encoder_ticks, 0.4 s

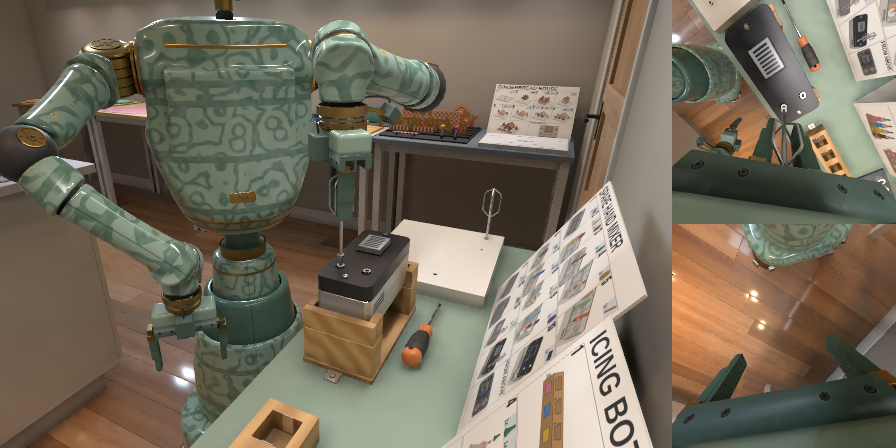R joints 77 24 -125 91 -130 57 -113, 387 -140 717, 0 0 -100, 0 100 0, 110. L joints 90 21 -74 78 127 -128 13, 545 115 1059, 0 0 -100, 100 3 0, 22. Torso joints 356. Base. Camera 1118 -67 1283, -88 27 -38, 29 96 0
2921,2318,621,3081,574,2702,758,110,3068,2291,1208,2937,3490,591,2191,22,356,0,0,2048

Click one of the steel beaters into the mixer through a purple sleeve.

2921,2317,621,3080,575,2702,757,110,3062,2291,1209,2936,3480,596,2188,12,356,0,0,2048
